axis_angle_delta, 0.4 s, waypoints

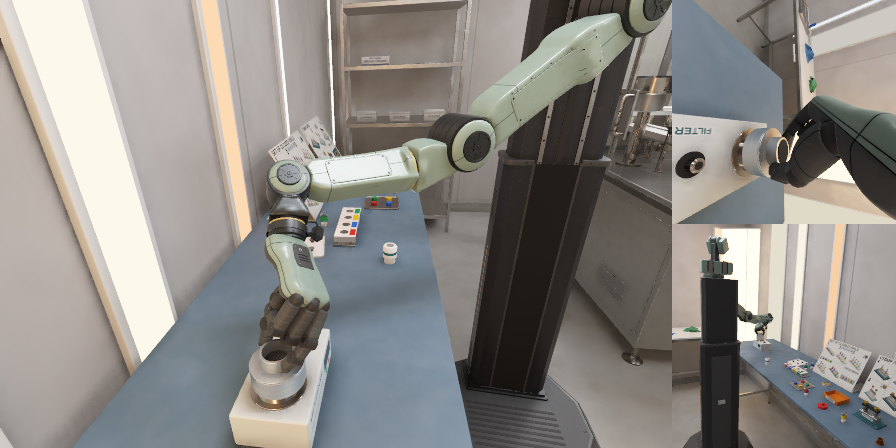R 594 -562 147, 44 -36 -82, 63 78 0, 27, tips 20 25 148, 20 87 150, 8 54 76, -14 51 68. Base. Camera 966 -377 532, -89 -21 -41, -21 98 -4

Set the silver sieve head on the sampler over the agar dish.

position: 0.0 0.0 -1.5; rotation: -0.01 0.01 -1.00 2.0; gripper: 1.2; thumb: 0.1 1.5 -0.3; index: 0.2 -1.4 -0.3; middle: 0.0 0.0 0.0; ring: 0.0 0.0 0.0
base: 0.0 0.0 0.0
